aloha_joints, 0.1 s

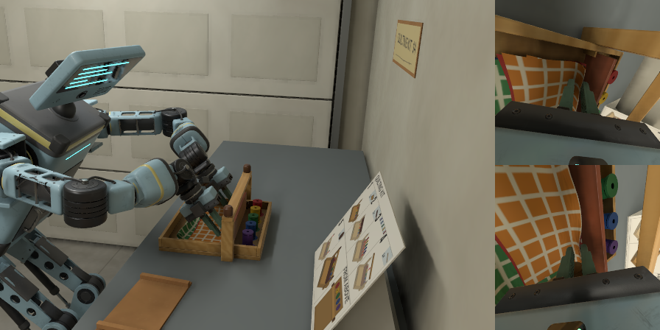R joints 122 31 -92 98 52 -75 -15, 656 -126 46, 61 -1 -79, 79 -2 61, 14. L joints 127 18 -98 89 -125 72 167, 666 52 47, 62 0 -79, 79 -3 61, 14. Torso joints 302. Base. Camera 846 -1339 662, -9 94 -32, 99 11 3
[2.210, 0.322, -1.714, 1.554, -2.174, 1.259, 2.915, 0.13, 2.130, 0.533, -1.607, 1.709, 0.903, -1.307, -0.267, 0.13, 0.302, 0.000, 0.000, 0.000]

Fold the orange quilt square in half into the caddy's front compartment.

[2.218, 0.327, -1.709, 1.571, -2.169, 1.272, 2.920, 0.15, 2.151, 0.539, -1.621, 1.727, 0.917, -1.309, -0.254, 0.15, 0.302, 0.000, 0.000, 0.000]
